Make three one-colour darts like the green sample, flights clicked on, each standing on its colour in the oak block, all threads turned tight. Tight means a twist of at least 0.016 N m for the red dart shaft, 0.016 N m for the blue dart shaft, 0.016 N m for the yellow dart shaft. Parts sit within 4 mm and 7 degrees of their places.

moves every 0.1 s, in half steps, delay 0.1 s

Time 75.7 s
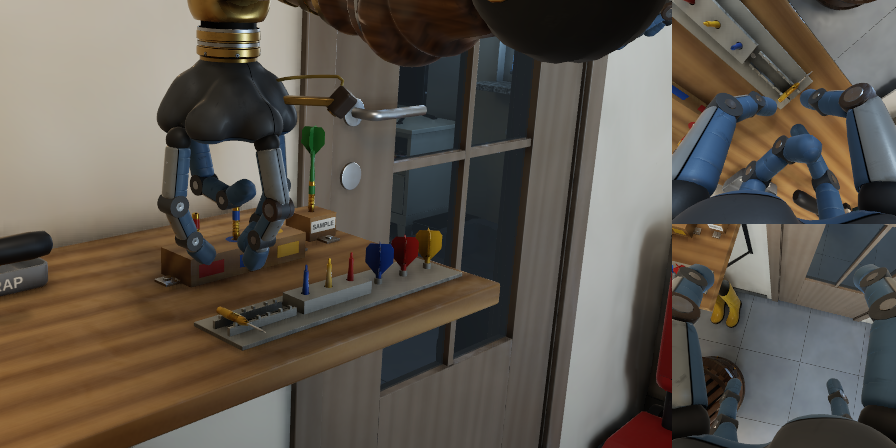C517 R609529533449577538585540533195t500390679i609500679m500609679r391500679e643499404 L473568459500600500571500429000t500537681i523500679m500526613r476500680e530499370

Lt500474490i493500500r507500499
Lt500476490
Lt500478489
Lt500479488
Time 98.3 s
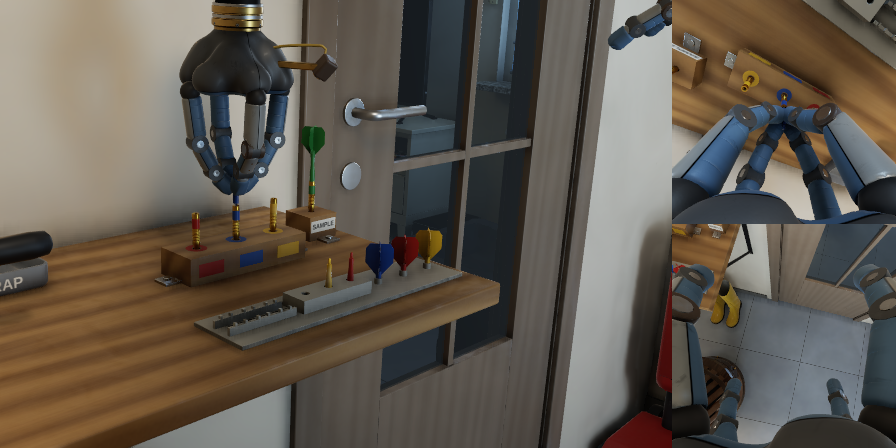C517 R609529533449577538585541533195t500390679i609500679m500609679r391500679e643499404 L470564510499600500539500408000t500510678i510500678m500491679r491500679e502480411

L500504496498602500500
L502504498500604500500
L502504496500604500500
L502504496500602500500
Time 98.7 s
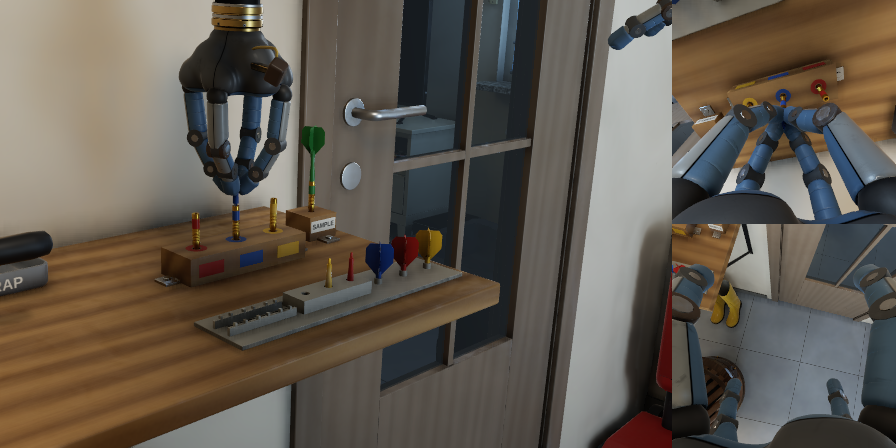C517 R609529533449577538585541533195t500390679i609500679m500609679r391500679e643499404 L470564510500600500464500407000t500510678i510500678m500491679r491500679e498479410

L502504496500602500500e474488502
L500504496500604500500
L500504496500604500500
L500504496500602500500
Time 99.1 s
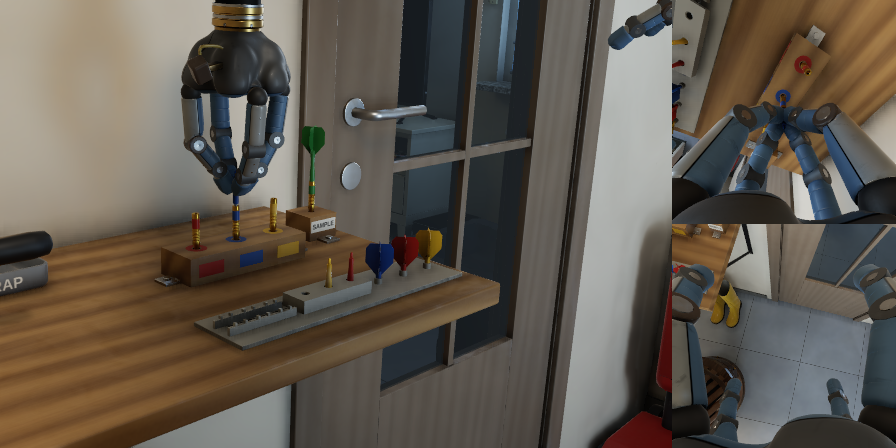C517 R609529533449577538585541533195t500390679i609500679m500609679r391500679e643499404 L470564510500600500409500459000t500510678i510500678m500491679r491500679e494478409

L500504496500602500500
L500504496500604500500
L500504496500604500500
L500504498500586500500
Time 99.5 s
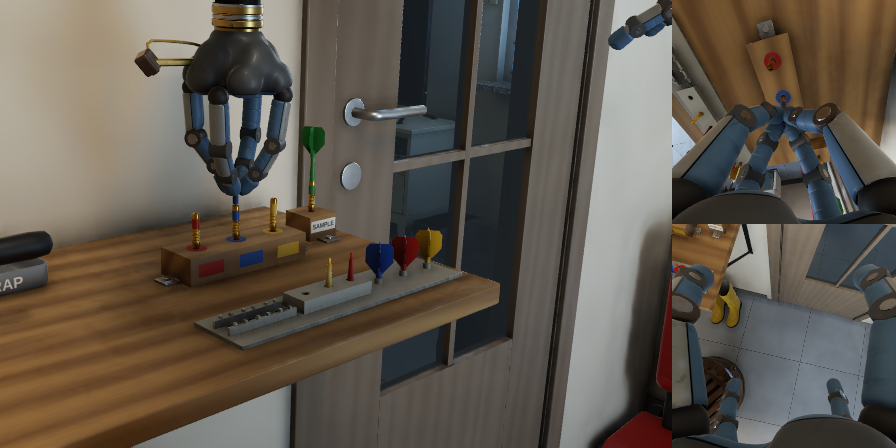C517 R609529533449577538585541533195t500390679i609500679m500609679r391500679e643499404 L470564510500600500406500535000t500510678i510500678m500491679r491500679e489476409

L500504498500546500500
L500504498500514500500
hold
hold
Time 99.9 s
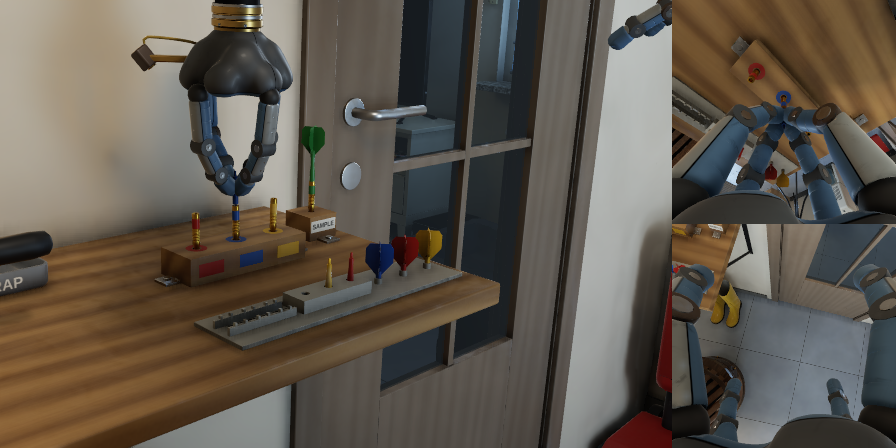C517 R609529533449577538585540533195t500390679i609500679m500609679r391500679e643499404 L470564510500600500427500569000t500510678i510500678m500491679r491500679e487475409

L500502496t500489493i483500489m499517489r518500488
L500500496t500498499i497500498m500503498r503500498
L500498496t500501500i501500500m500499500r499500500
L502498498t500501500i501500500m500499500r499500500
Lt500502500i502500500m500499500r499500500
